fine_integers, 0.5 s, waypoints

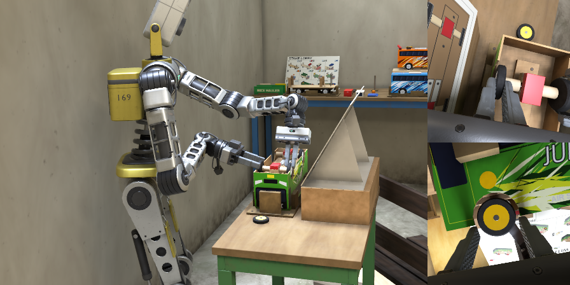R 371 -116 155, 90 -32 -29, 33 94 0, 58. L 475 -142 154, -17 -38 -91, -94 34 3, 11. Base. Camera 201 -2053 665, 1 98 -22, 100 -2 -4
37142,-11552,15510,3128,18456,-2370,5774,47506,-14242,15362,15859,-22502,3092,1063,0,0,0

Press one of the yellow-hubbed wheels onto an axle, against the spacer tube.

36430,-11335,15428,3122,18429,-2365,5774,47500,-14248,15389,15856,-22494,3086,0,-2,3,-2
